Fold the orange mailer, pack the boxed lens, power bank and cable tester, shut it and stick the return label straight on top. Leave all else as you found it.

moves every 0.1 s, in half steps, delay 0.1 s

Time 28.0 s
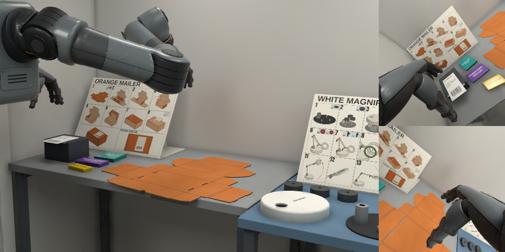C511 R485549671500600499554501584096t517487622i529606624m506607625r482607621e488529565 L378570711500600499445499416096t517513622i529394623m506393625r482393621e319580641

hold
R500506500 L500504500
R500518500e500518500 L500516500e500518500
R500528500e500530500 L500528500e501530501
R500526500e501528501 L500526500e503530503
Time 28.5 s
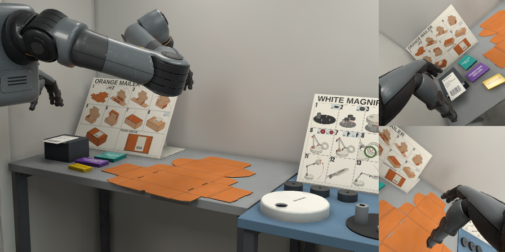C511 R485552671500600499554501584096t517487622i529606624m506607625r482607621e488530565 L377573711500600499445499416096t517513622i529394623m506393625r482393621e319581641

R500512500e500514500 L500512500e501516501
L500504500
hold
hold
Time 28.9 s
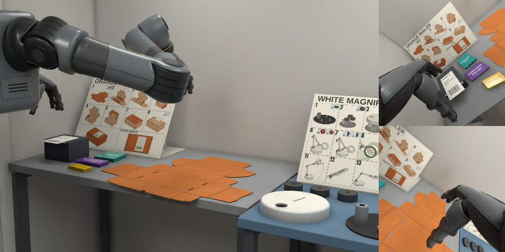C511 R485554671500600499554501584096t517487622i529606623m506607625r482607621e488534565 L378575711500600499445499416096t517513622i529394623m506393625r482393621e319585641

hold
hold
Lm500504500
Lm500524498r501516502
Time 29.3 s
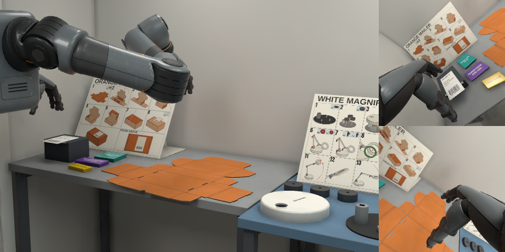C511 R485555671500600499554501584096t517487622i529606623m506607625r482607621e488534565 L378575711500600499445499416096t517513622i529394623m506393625r482393621e319585641

Lm500550481r504543493
Li500501500m500556457r505562466
Lm500536457r503549449
Lm500514472
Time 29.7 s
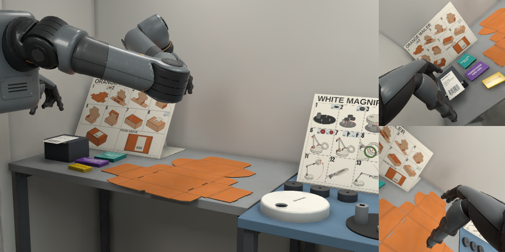C511 R485555671500600499554501584096t517487622i529606623m506607625r482607621e488534565 L378575711500600499445499416074t517513622i529395624m506450596r487449603e319585641

Lm500503491r500505479
Lm500501495r500501493
Lr500500495
Rm500496500 Lm500500497
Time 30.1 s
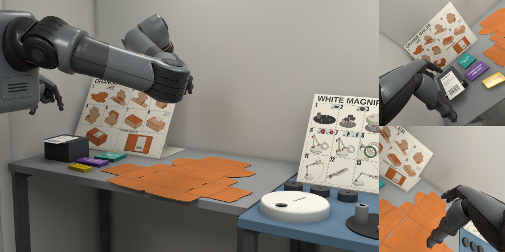C511 R485555671500600499554501584096t517487622i529606623m506607625r482607621e488534565 L378575711500600499445499416071t517513622i529395624m506456577r487460570e319585641

Rm500476498r501485501
Rm500450481r504457493
Ri500499500m500444457r505438466
Rm500464457r503450449
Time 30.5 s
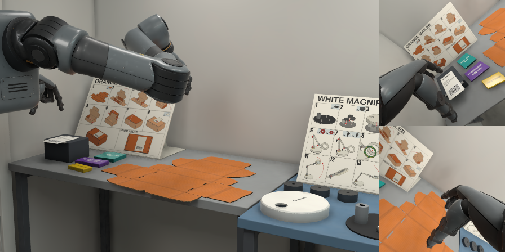C511 R485555671500600499554501584084t517487622i529606624m506569615r485577619e488534565 L378575711500600499445499416071t517513622i529395624m506456575r487460567e319585641

Rm500486472r501476457
Rm500497491
Rm500499495r500499493
Rt500501500i499496501r500501496 Lt500498500i499504501
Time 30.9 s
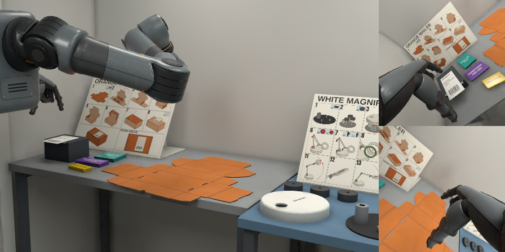C511 R485555671500600499554501584071t517487622i529605624m506544579r487539571e488534565 L378575711500600499445499416071t517513622i529395624m506456575r487460567e319585641

R486508496501500499500t500507502i499488502m500500497r500501497 L514502495500514500500t500493502i499510502e481496515
R465520491506498497500t500512502i498484499 L533508492500530500500t500488502e472492528
R441536486509496495500t500514501i499487496 L543512491500540500500t500487501i499507500e483492529
R423546480510496493500i499489490 L549512488500546500500i500504500
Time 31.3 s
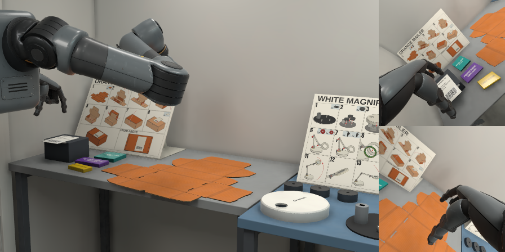C511 R480558670502600502554497584056t517494623i528590624m506544575r487540567e487535564 L382577710500600499433499425059t517505623i528404625m506456575r487460567e316584644

R415554477512496492500t500506500i499489486 L553512487500548500500i500504500
R413556476512496492500i499489489 L553512487499548499500t500505499r500500499
R413556481510496493500t500501496i499490493e468560486 L554512494500546497500t500495501i499515500m500500498r500500498
R421558490510496493500t500506492i500495498e424616485 L555514504499544499500t500500499i500501500m500501500r500499500
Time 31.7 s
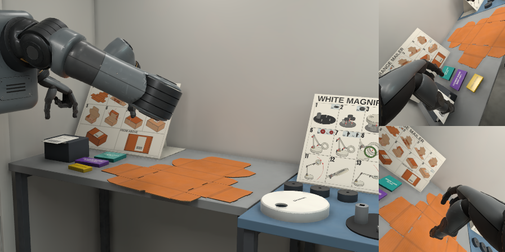C511 R460568664507599512550486585040t517503624i527576610m506544575r487540567e484543559 L393579705500600500411500454052t517501624i528409625m506456575r487460567e317583650

R427560496510496493500t500512484i499496499e388640474 L559516512499546499500t500492500i500505500m500500499r500500499
R528494526494502503500t500511486i500497500e528460507 L508512517497500500500t500483499i499513499m500500498r500499498 B500500500
Rt500509491e584396521 Lt502469497i498529496m500500497r500500497
Rt500505498i500499500 L508510517499500501500t502471496i498526495m500500497r500500497
